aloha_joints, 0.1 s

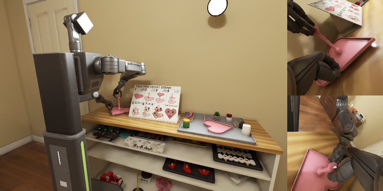R joints 84 21 -102 74 115 -62 -67, 521 -24 150, 5 -14 -99, -35 92 -15, 29, tips 13 19 105, 20 60 105, 5 60 105, -8 34 55, -18 33 50. L joints 17 24 -34 94 47 -49 -28, 503 64 24, 15 -13 -98, -58 79 -19, 0, tips 13 -35 104, 22 -44 105, 5 -44 104, -9 -36 47, -18 -35 43. Torso joints 771. Base. Camera -690 -647 463, 93 29 -22, 29 -96 -2
[0.289, 0.414, -0.600, 1.639, 0.813, -0.853, -0.481, 0.00, 0.013, -0.035, 0.104, 0.022, -0.044, 0.105, 0.005, -0.044, 0.104, -0.009, -0.036, 0.047, -0.018, -0.035, 0.043, 1.470, 0.367, -1.775, 1.291, 2.014, -1.080, -1.175, 0.36, 0.013, 0.019, 0.105, 0.020, 0.060, 0.105, 0.005, 0.060, 0.105, -0.008, 0.034, 0.055, -0.018, 0.033, 0.050, 0.771, 0.000, 0.000, 0.000]

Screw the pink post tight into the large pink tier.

[0.288, 0.414, -0.601, 1.639, 0.810, -0.853, -0.482, 0.00, 0.016, -0.070, 0.081, 0.017, -0.032, 0.099, 0.003, -0.023, 0.088, -0.009, -0.037, 0.047, -0.018, -0.035, 0.043, 1.466, 0.273, -1.773, 1.134, 2.099, -1.282, -1.566, 0.28, 0.013, 0.023, 0.105, 0.020, 0.056, 0.105, 0.005, 0.056, 0.105, -0.008, 0.034, 0.056, -0.018, 0.033, 0.050, 0.770, 0.000, 0.000, 0.000]
